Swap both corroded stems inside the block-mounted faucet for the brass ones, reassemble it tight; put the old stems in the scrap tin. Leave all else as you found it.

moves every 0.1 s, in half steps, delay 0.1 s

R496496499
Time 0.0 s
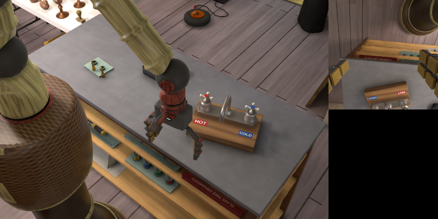C547 R500713409499600500417500555132e433567434

B500498500
B500491500
B500482500
B500472500
B500464500
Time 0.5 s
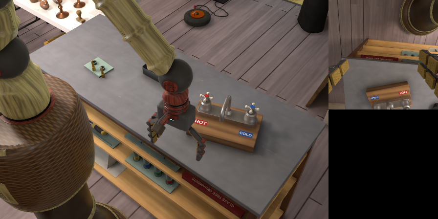C547 R504713406500600500417500555132e439567430

B500458500
B500453500
B500450500
B500448500
B500449500
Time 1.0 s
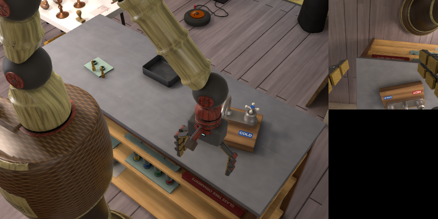C547 R525713393499600500417499555132e458567417

B500451499
B500456499
B500462500
R494496501 B500469500
B500477500
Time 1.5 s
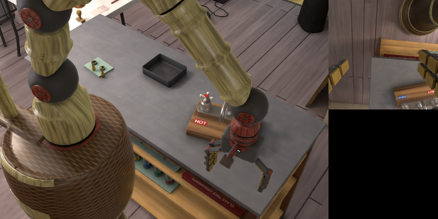C547 R543713381499600500417499555132e475566406

B500487500
hold
hold
hold
hold
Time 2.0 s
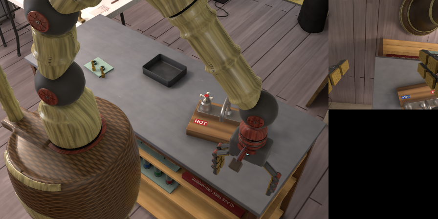C547 R545713380500600500417500555132e478566404

hold
hold
hold
hold
hold
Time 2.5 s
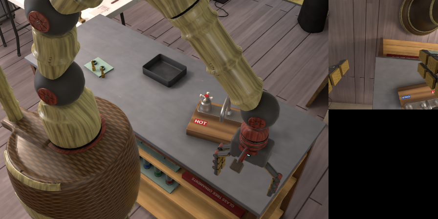C547 R545713379499600500417499555132e478567404

R501492520500500498460
R510490544500498498460
R521496580500498498460
R527506607500496500500
R532514624500496500460
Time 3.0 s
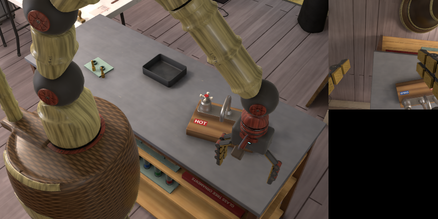C547 R548713390500600500416500554126e479566408

R534520628500494500460
R532524628502494498460
R530526626502494498466
R530528626502494498500
R530530626502494500500
